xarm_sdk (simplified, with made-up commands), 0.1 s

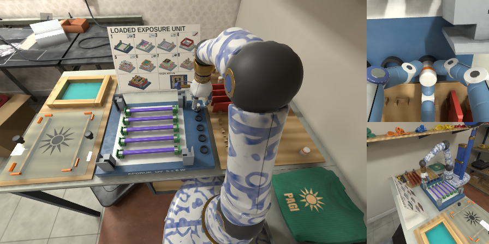R 483 40 58, -1 3 -100, 84 -54 -2, 14, tips 0 -15 145, 13 8 146, -12 7 145. Base. Head -5 53. Camera 14 145 580, 60 -5 -80, -9 -100 0
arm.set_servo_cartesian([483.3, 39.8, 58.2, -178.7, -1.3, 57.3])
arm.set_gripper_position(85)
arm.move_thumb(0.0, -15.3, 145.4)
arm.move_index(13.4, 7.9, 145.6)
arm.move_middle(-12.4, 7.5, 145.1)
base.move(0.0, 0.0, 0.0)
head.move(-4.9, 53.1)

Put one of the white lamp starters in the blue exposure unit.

arm.set_servo_cartesian([483.0, 39.1, 55.9, -178.7, -1.2, 57.3])
arm.set_gripper_position(3)
arm.move_thumb(0.0, -8.0, 142.2)
arm.move_index(3.3, 1.9, 140.5)
arm.move_middle(-2.1, 2.5, 140.0)
base.move(-0.1, 0.0, 0.0)
head.move(-5.1, 53.0)
